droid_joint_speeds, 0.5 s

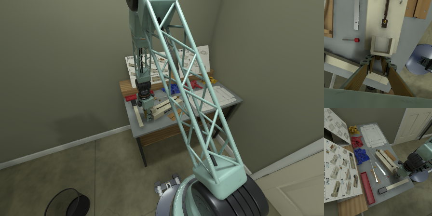R joints -5 46 119 1 16 79, 695 58 32, 0 0 -100, -96 -27 0, 27. Torso joints 161. Camera 56 180 792, 65 -26 -71, -37 -93 0

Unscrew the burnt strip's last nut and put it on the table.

[0.03, -0.23, -0.02, 0.00, 0.24, -0.01, 0.85, 0.000]
